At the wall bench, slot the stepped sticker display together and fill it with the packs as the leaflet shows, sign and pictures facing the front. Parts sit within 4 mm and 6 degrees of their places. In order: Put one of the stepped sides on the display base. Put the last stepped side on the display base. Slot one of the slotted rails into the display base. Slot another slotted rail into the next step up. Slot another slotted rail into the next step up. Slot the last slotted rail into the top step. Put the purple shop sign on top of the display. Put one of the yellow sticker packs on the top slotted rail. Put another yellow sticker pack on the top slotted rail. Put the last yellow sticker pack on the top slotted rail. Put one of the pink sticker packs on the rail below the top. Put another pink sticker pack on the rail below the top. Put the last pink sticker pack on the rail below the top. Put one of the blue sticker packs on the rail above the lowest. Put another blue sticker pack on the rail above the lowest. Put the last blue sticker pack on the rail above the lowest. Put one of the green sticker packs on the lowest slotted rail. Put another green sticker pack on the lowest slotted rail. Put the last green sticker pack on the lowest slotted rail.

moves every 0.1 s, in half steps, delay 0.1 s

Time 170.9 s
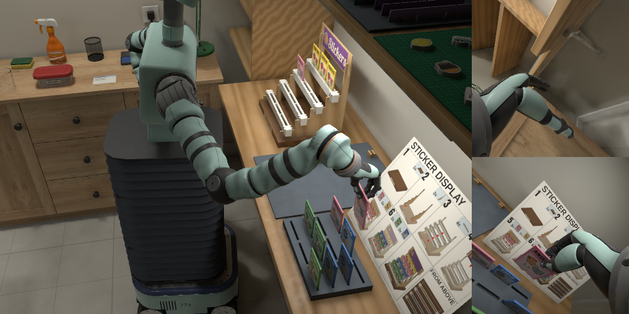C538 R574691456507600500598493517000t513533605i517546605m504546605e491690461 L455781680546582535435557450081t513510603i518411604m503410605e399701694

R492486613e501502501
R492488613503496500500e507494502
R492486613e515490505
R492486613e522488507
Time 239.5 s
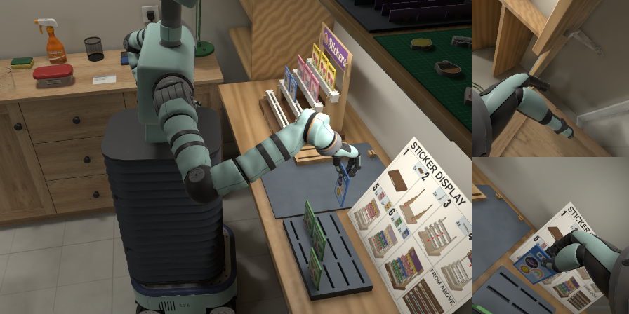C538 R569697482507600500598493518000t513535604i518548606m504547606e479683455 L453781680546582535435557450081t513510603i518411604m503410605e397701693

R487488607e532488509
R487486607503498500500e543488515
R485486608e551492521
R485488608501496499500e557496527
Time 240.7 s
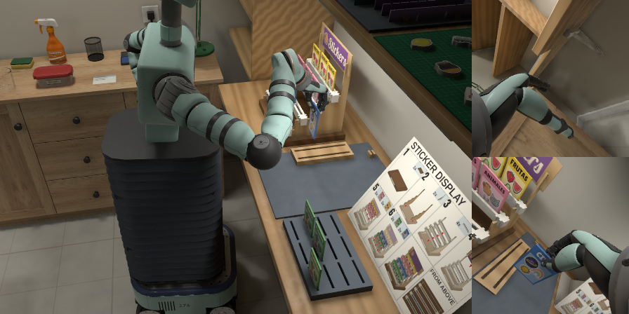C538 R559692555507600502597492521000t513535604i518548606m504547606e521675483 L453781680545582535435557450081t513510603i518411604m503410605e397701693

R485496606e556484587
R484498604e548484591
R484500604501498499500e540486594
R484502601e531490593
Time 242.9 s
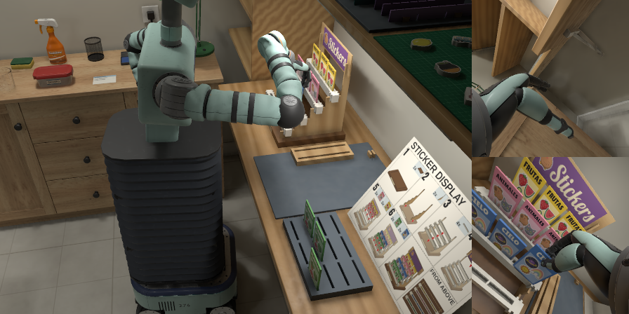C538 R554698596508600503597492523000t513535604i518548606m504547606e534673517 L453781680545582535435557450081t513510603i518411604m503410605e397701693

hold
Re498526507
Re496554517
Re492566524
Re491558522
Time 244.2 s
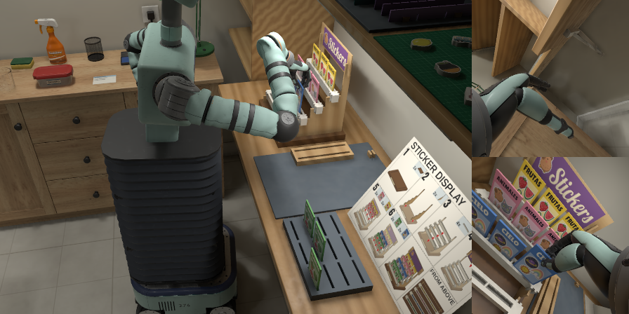C538 R554698596511599505596488525000t513535604i518548606m504547606e532690521 L453781680545582535435557450081t513510603i518411604m503410605e397701693

R500498497505498493500
R499498499506498495500
R499498499504498496500
R497500497
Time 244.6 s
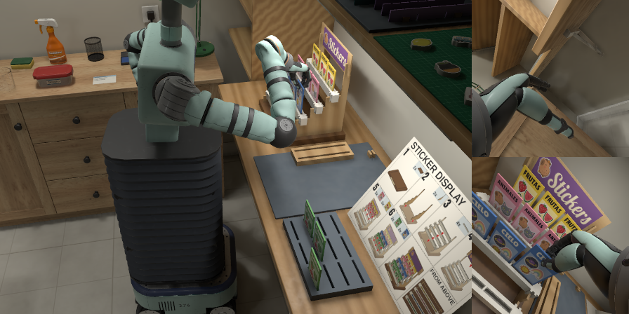C538 R555698596515598509595483526000t513535604i518548606m504547606e531693520 L453781680545582535435557450081t513510603i518411604m503410605e397701693

R497504497
R499512499
R499518499
R497520497
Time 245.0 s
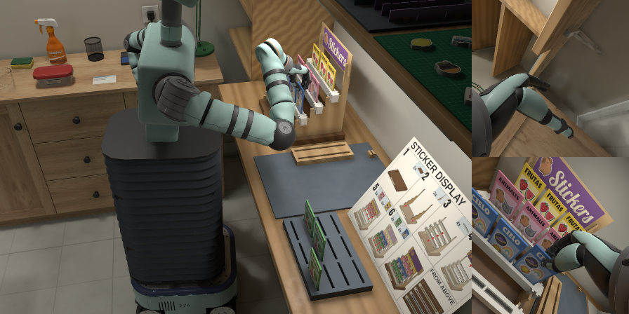C538 R554701596515598509595483526000t513535604i518548606m504547606e530694519 L453781680545582535435557450081t513510603i518411604m503410605e397701693

R497520497501500499500
R497512497
hold
R499498499
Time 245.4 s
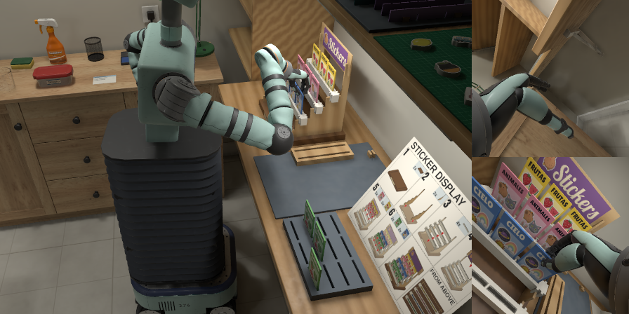C538 R554704596516598510595482526000t513535604i518548606m504547606e529698518 L453781680545582535435557450081t513510603i518411604m503410605e397701693

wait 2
R500498497t499500499i500498499m500499499
R501498499t499500500i500499500m500499500
Rt500499500i500501500m500501500
Ri500502500m500502500
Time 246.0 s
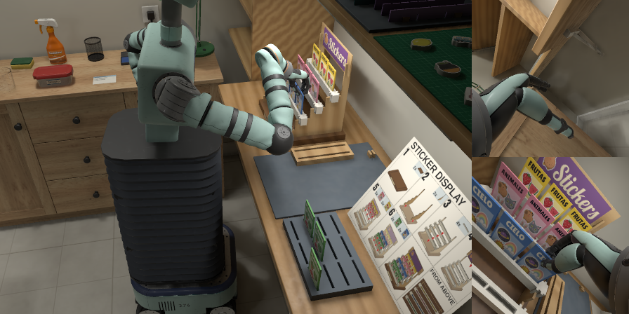C538 R555705596516598510595482526001t513533604i518548606m504547606e529698518 L453781680545582535435557450081t513510603i518411604m503410605e397701693

Rt500499500i500503500m500502500
R497496497t500498500i500503500m500503500
R497484497t500496500i500504500m500504500
R499468496t500496500i500502500m500502500
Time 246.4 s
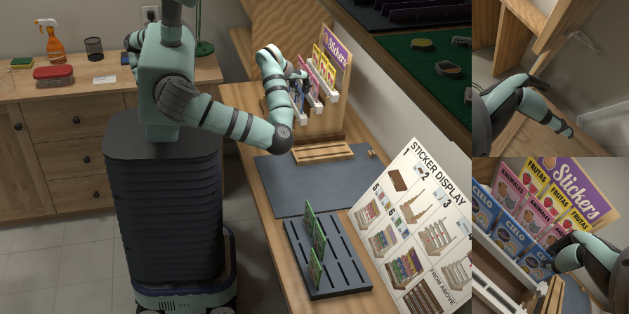C538 R555705596516598510595482526005t513532604i518551606m504549606e529698518 L453781680545582535435557450081t513510603i518411604m503410605e397701693

R501458489i500500499
R504452478m500500499
R511456447i500498499
R519466415499502501500e489492434
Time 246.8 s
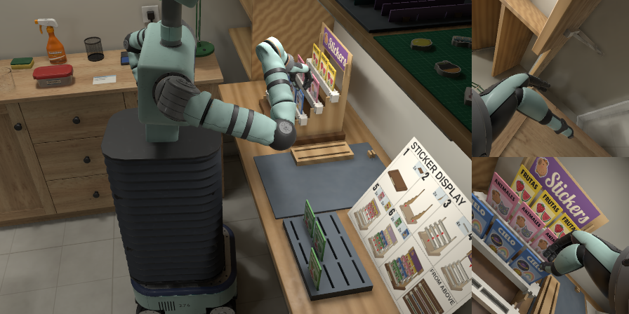C538 R556695593516598510595482526010t513529604i518552605m504551605e530691514 L453781680545582535435557450081t513510603i518411604m503410605e397701693

R519476396497502503500e479500421
R516482390496502504500e473500417
R515488389496504504500e467502416
R512490389497504503500e460504418
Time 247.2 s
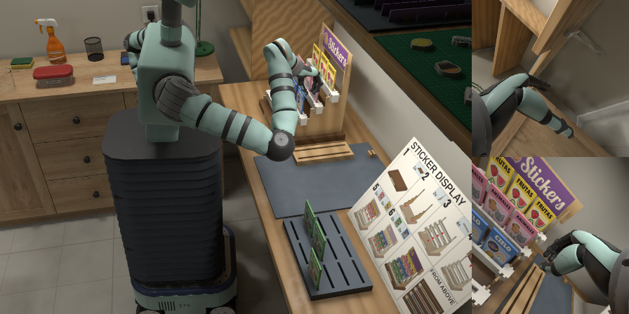C538 R560691570514599508596485525010t513528604i518551605m504551605e524692496 L453781680546582535435557450081t513510603i518411604m503410605e397701693

R509494389497504503500e453506421
R506496388496504504500e447506427
R502500387496506504500e442508431
R499504387496506504500e439512436
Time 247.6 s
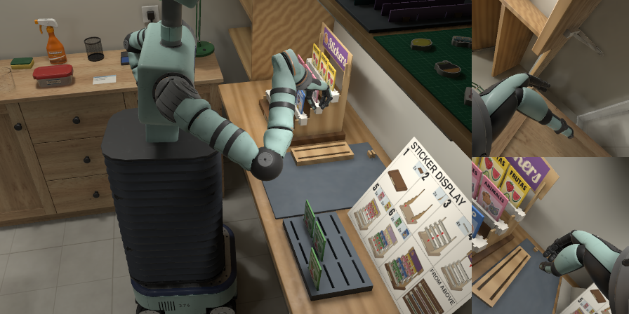C538 R562690546512599506597487522010t513528604i518551605m504551605e513694479 L453781680546582535435557450081t513510603i518411604m503410605e397701693

R496506389496504504500e436516445
R495508388496504504500e434516452
R494510389496504504500e435518459
R491512389496504504500e436520466
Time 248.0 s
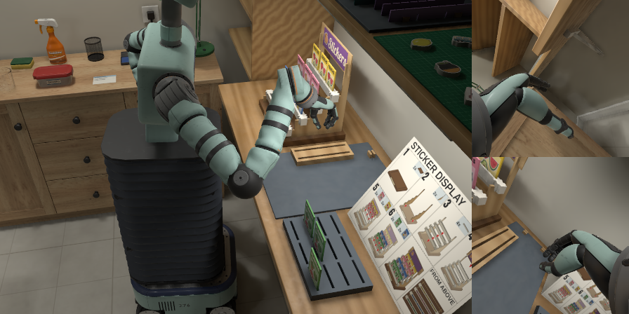C538 R562692521509600503598491520010t513528604i518551605m504551605e498698468 L453781680546582535435557450081t513510603i518411604m503410605e397701693

R489514388497504503500e439524475
R488518389e441532483
R485520392e447530489
R485520392e454528494
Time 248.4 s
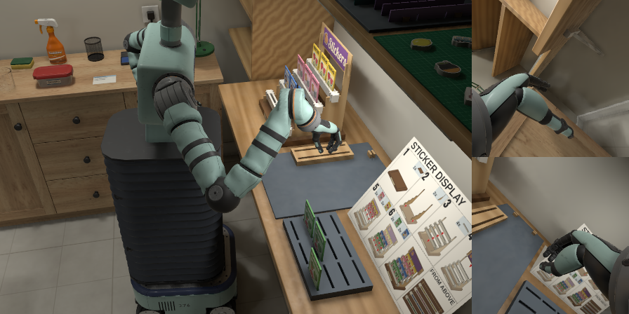C538 R559696497508600503598492518010t513528604i518551605m504551605e485704464 L453781680546582535435557450081t513510603i518411604m503410605e397701693

R484520390e460526498
R482522392e466524501
R481524393e473520503
R479528394e479516503
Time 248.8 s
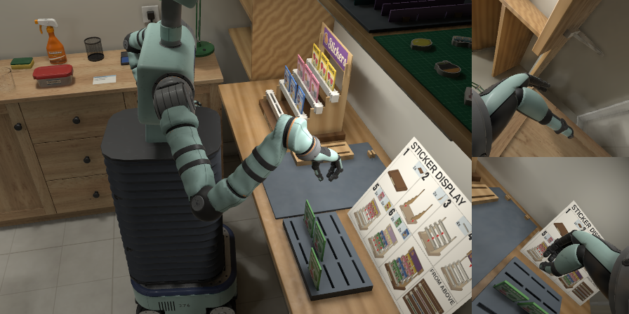C538 R556701472508600503598492518010t513528604i518551605m504551605e478710464 L453781680546582535435557450081t513510603i518411604m503410605e397701693

R476528394e484512501
R476528394e490506501
R476530394e496500498
R476530397e501496499
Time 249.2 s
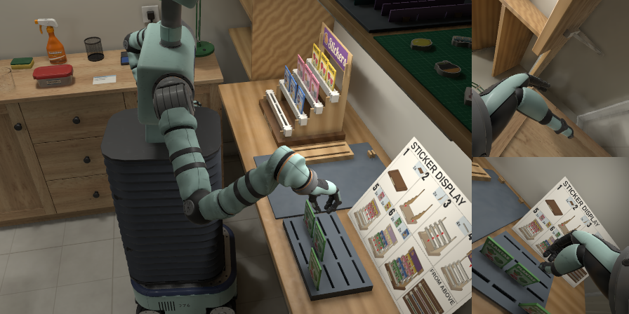C538 R551707449508600503598492518010t513528604i518551605m504551605e475711464 L453781680546582535435557450081t513510603i518411604m503410605e397701693

R477534410e504496499
R482534427e506498500
R489534458
R498530486
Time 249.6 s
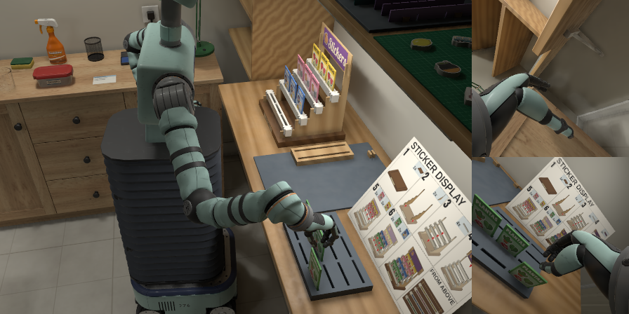C538 R547713432508600503598492518010t513528604i518551605m504551605e476710464 L453781680546582535435557450081t513510603i518411604m503410605e397701693

R499516499
hold
R500498503
hold
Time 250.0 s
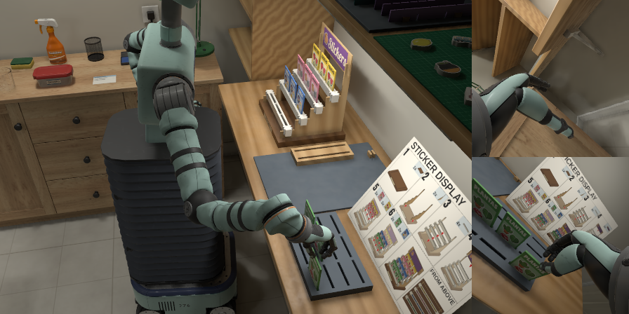C538 R546718429507600502598492518010t513528604i518551605m504551605e476712465 L453781680545582535435557450081t513510603i518411604m503410605e397701693

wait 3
R500496503
R501496504
R501498504
hold
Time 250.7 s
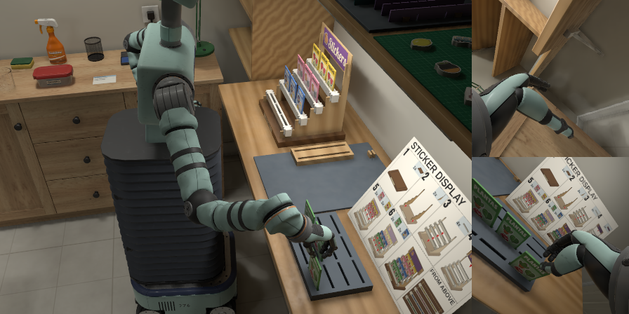C538 R546718430507600502598493518010t513528604i518551605m504551605e476712465 L453781680546582535435557450081t513510603i518411604m503410605e397701693

R500496503
hold
R499502501t500497500i499502500m500502500
R496514501499500501500
R496524501i500502500
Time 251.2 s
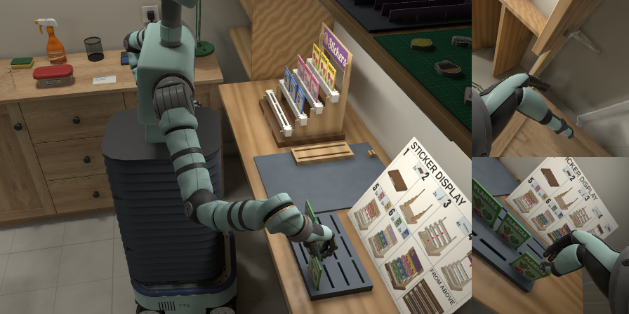C538 R546719430507600502598493518012t513527604i518552605m504552605e476713466 L453781680546582535435557450081t513510603i518411604m503410605e397701693

R497528503
R500526503
hold
R499500501
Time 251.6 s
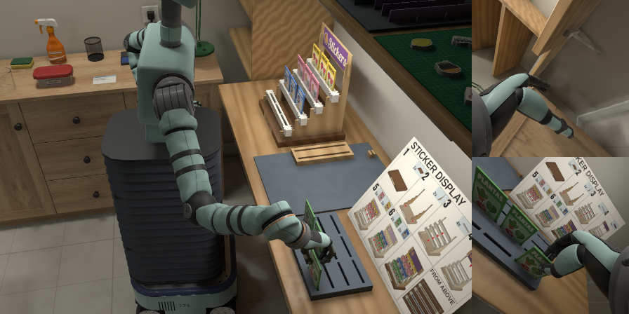C538 R546725430507600501598493518015t512526604i518553605m504553605e475716467 L453781680546582535435557450081t513510603i518411604m503410605e397701693

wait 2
Rt500502500i500498500m499498500
hold
Rt500503500i500498500m500498500
Rt500503500i500498500m500498500
Rt500503500i500498500m500498500
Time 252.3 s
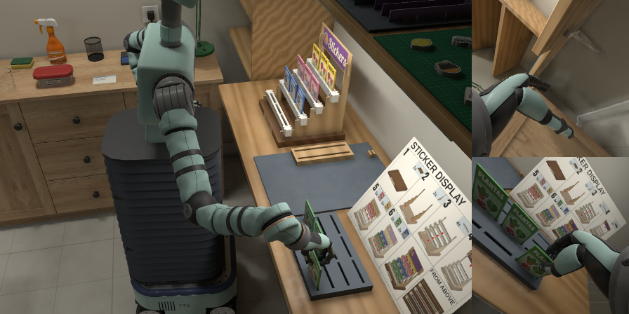C538 R546725430507600501598493518011t513528604i518551605m503551605e475716467 L453781680546582535435557450081t513510603i518411604m503410605e397701693

Rt500504500i500498500m500498500
Rt501504500i500498500m500498500
Rt501504500i500498500m500498500
Ri500498500m500498500
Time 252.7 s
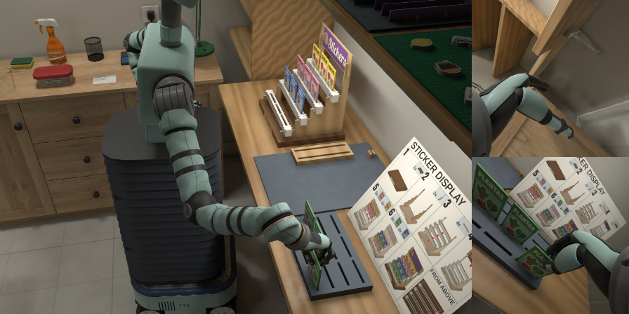C538 R546725430507600501598493518003t513533605i518548605m503548605e475716467 L453781680546582535435557450081t513510603i518411604m503410605e397701693

Ri500498500m500498500
Rt500503499i500498500m500498500
Rm500498500
R500494503t499503499i499498500m501498500
R501482501m501497500
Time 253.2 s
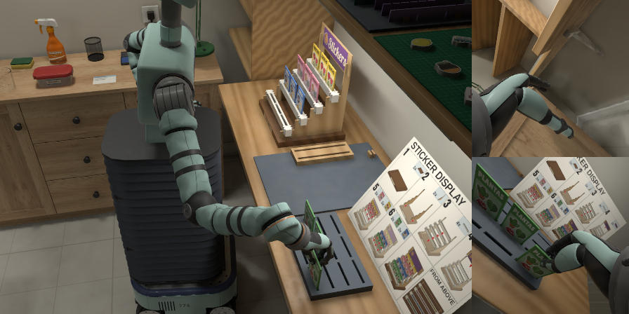C538 R546725430507600501598493518002t513533605i518547606m503547606e475716467 L453781680546582535435557450081t513510603i518411604m503410605e397701693

R500468500i499497499e507486493
R499446501i500496499m500496499e506476486
R499428501m500496498e504464478
R500422503e503456473
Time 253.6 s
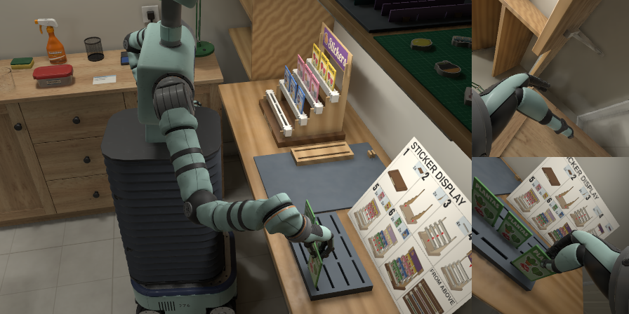C538 R546717430507600501598493518001t513533605i517546606m504546606e476713465 L453781680546582535435557450081t513510603i518411604m503410605e397701693

R500422506e501454475
R503428524e501464480
R508434547
R514446574
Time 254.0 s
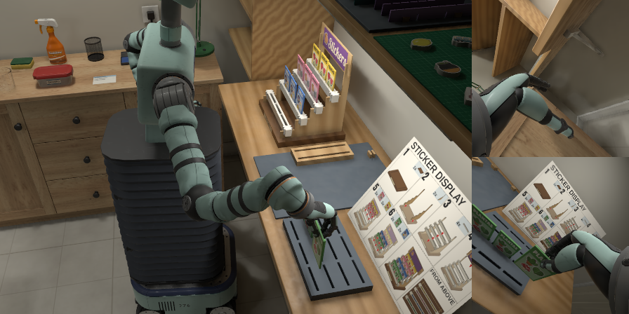C538 R547701434506600501598494518001t513532605i518546606m504545606e476704460 L453781680546582535435557450081t513510603i518411604m503410605e397701693

R518458594
R518466606503500500500e500494497
R516468607e507492499
R515472608e509486498
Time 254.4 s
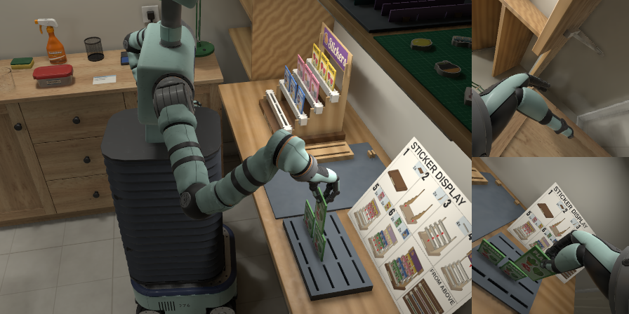C538 R550692454506600501598494517001t513532605i518546606m504545606e475700458 L453781680545582535435557450081t513510603i518411604m503410605e397701693

R513474610e510482496
R512476608e514476495
R511478609e521472497
R509480611e528468498
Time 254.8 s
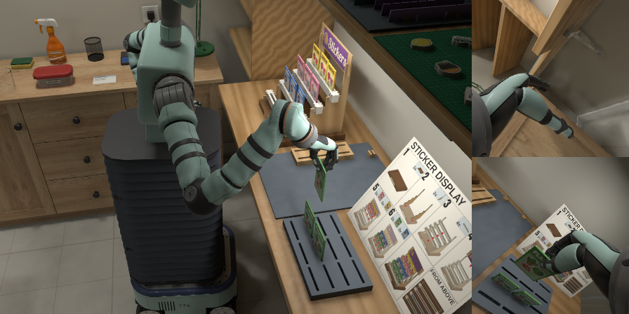C538 R553687477506600501598494517001t513532605i518546606m504545605e477696457 L453781680546582535435557450081t513510603i518411604m503410605e397701693

R506482611e533464500
R505484612e539462505
R505486612e546460509
R502488612503496497500e552462515
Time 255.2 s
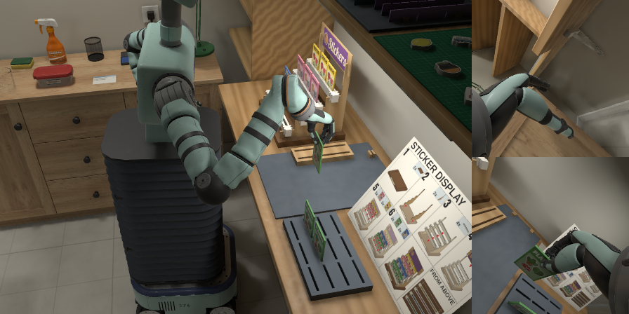C538 R555684501506600500598494517001t513532605i518546606m504545605e484687457 L453781680546582535435557450081t513510603i518411604m503410605e397701693

R499490612e561466523
R499492612503498500500e571468533
R498494613503498500500e575472540
R495494613e577476552
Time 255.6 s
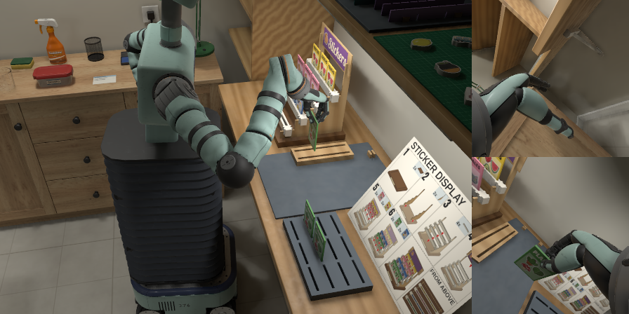C538 R555683526506600501598494518001t513532605i518546606m504545605e498679462 L453781680545582535435557450081t513510603i518411604m503410605e397701693

R492498613e579480563
R489500613503496497500e575480570
R488504611e569482572
R488506611503498500500e567482582
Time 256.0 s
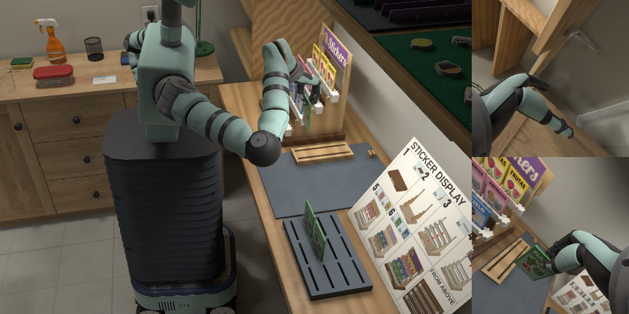C538 R553684553507600501598493519001t513532605i518546606m504545605e518672480 L453781680545582535435557450081t513510603i518411604m503410605e397701693

R485508611503498500500e561482591
R482510611e554484594
R481512610501496499500e547488598
R478514609e538490601
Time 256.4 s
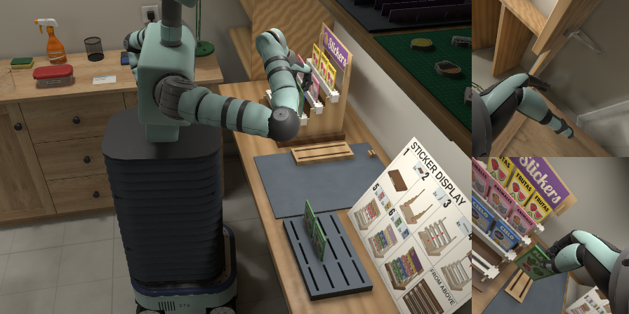C538 R550687574506600502598493520001t513532605i518546606m504545605e528668495 L453781680545582535435557450081t513510603i518411604m503410605e397701693

R477516608e531494602
R475518606
R475522606
R474522605e505508604
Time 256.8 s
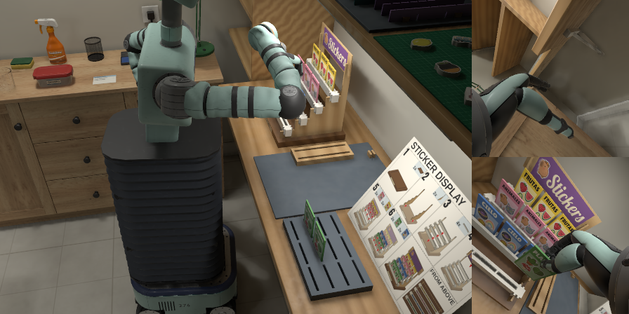C538 R546691597506600502598493521001t513532605i518546606m504545605e535666517 L453781680545582535435557450081t513510603i518411604m503410605e397701693

R471524605504496499500
R469526602
R469528599
R472532588e479524590
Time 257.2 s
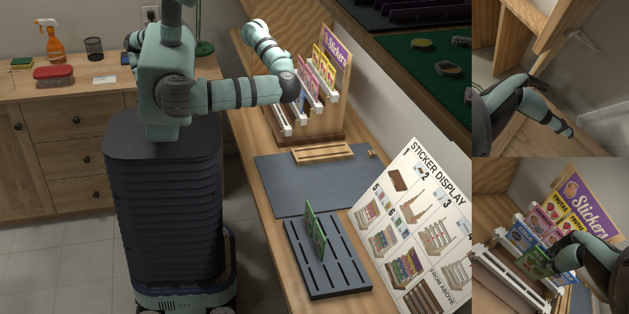C538 R539699623506600502597493522001t513532605i518546606m504545605e533667545 L453781680545582535435557450081t513510603i518411604m503410605e397701693

R476534571e478530571
R484532542e484528542
R492526515
R496514501
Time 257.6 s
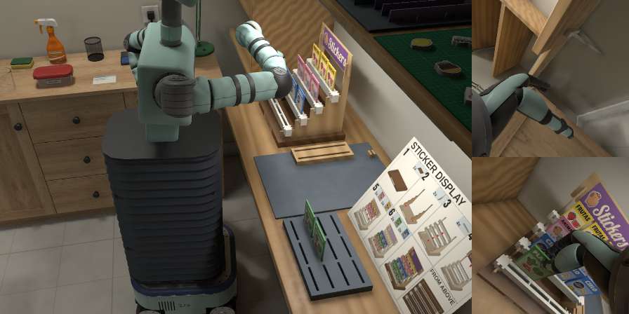C538 R536706633507600503597493522001t513532605i518546606m504545605e530673554 L453781680545582535435557450081t513510603i518411604m503410605e397701693

hold
hold
hold
hold
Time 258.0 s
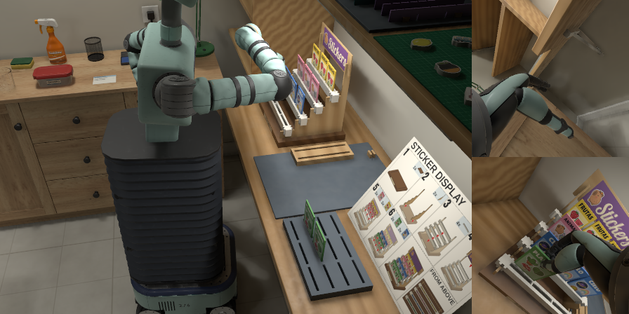C538 R536707633507600503597493522001t513532605i518546606m504545605e530674554 L453781680545582535435557450081t513510603i518411604m503410605e397701693

hold
R497498497
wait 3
R497496497
R497496494
hold
R497498497
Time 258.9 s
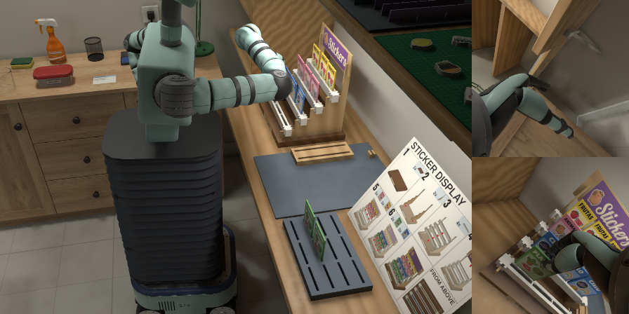C538 R536707633507600503597493522001t513532605i518546606m504545605e530674554 L453781680545582535435557450081t513510603i518411604m503410605e397701693

hold
hold
R496500498499498501500
R493504498500498503500
R496506498501498501500
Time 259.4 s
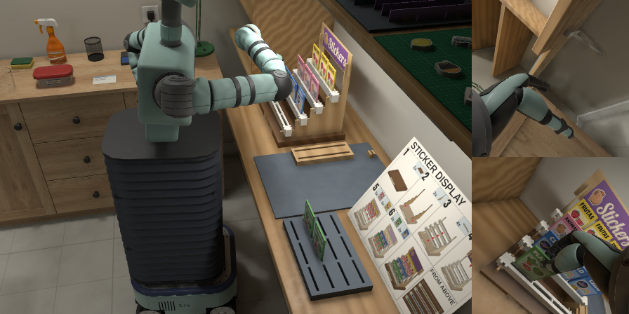C538 R535708633506600503597494523001t513532605i518546606m504545605e530674554 L453781680545582535435557450081t513510603i518411604m503410605e397701693

R497506497
R497512497
R499518499
R499522499
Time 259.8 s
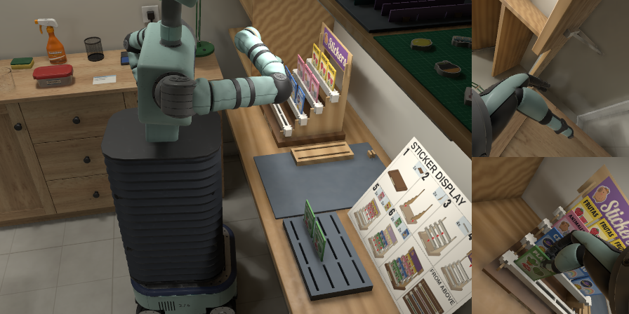C538 R535710633506600503597494524001t513532605i518546606m504545605e530676554 L453781680545582535435557450081t513510603i518411604m503410605e397701693

R499522499
R497512497
hold
hold
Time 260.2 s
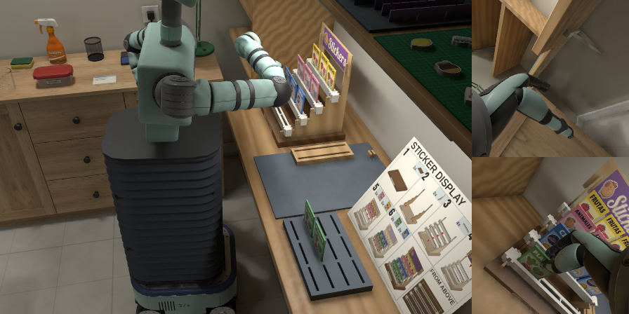C538 R535714633506600504597494524001t513532605i518546606m504545605e530679553 L453781680545582535435557450081t513510603i518411604m503410605e397701693

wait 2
R500498497t500502500i500501500m500501500
Rt501500500i500499500m500499500
Rt500499500i500501500m500501500
Rt500498500i500501500m500501500
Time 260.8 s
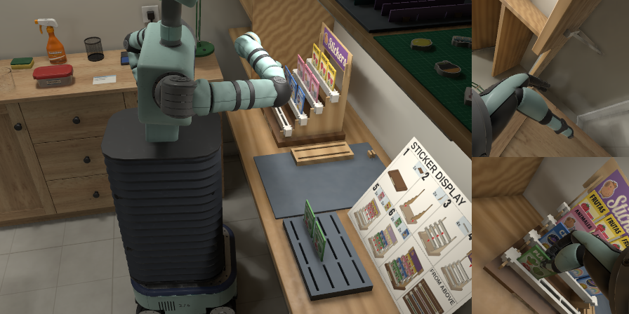C538 R535714633506600503597494524002t513532605i518547606m504546606e530679553 L453781680545582535435557450081t513510603i518411604m503410605e397701693

Rt500498500i500503500m500503500
Rt500497500i500503500m500503500
Ri500504500m500504500
hold
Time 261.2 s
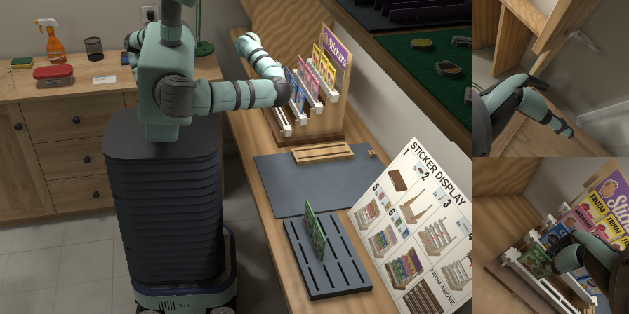C538 R535714633506600503597494524007t513529605i518549606m504548606e530679553 L453781680545582535435557450081t513510603i518411604m503410605e397701693

Ri500501500
hold
Rt500500499
hold
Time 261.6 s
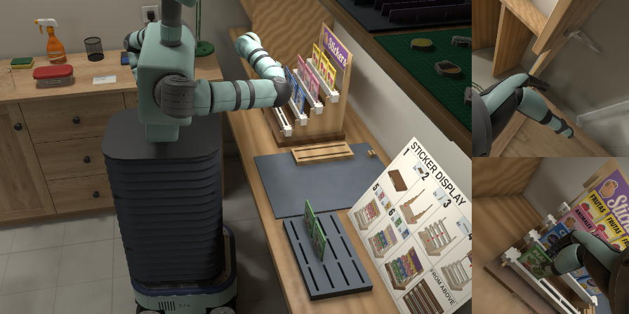C538 R535714633506600503597494524010t513528605i518551606m504551606e530679553 L453781680545582535435557450081t513510603i518411604m503410605e397701693

hold
hold
R499490499
R499478499
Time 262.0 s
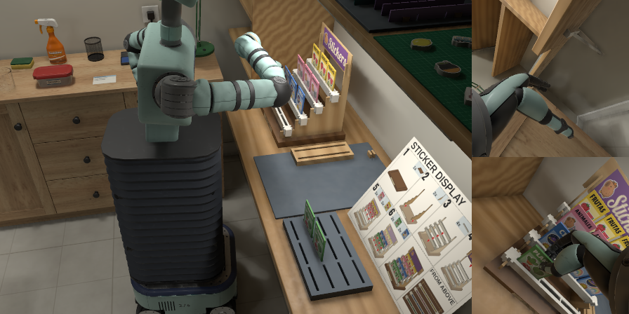C538 R535714633505600503597494524010t513528604i518551606m504551606e530678553 L453781680545582535435557450081t513510603i518411604m503410605e397701693

R499462496
R502446490
R510440472
R522442444e518474451
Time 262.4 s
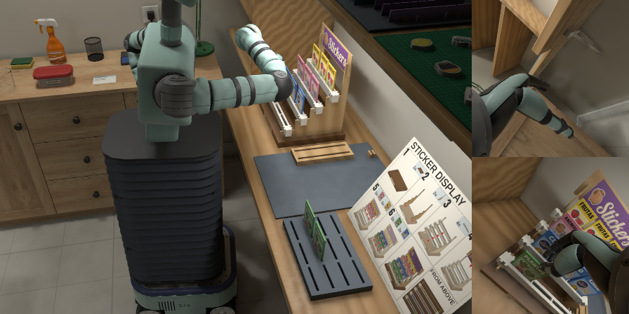C538 R536704630506600504597494524010t513528604i518551606m504551606e531672551 L453781680546582535435557450081t513510603i518411604m503410605e397701693

R532454422e520488427
R538470405e517498412
R540480398e511506403
R539486397e504512401
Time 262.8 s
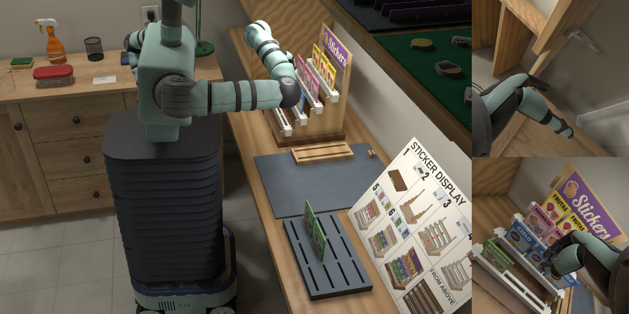C538 R545697611506600504597493524010t513528604i518551606m504551606e535671532 L453781680545582535435557450081t513510603i518411604m503410605e397701693

R537490398e497516399
R536490397e489518402
R533492394e480520401
R529494392e473520403
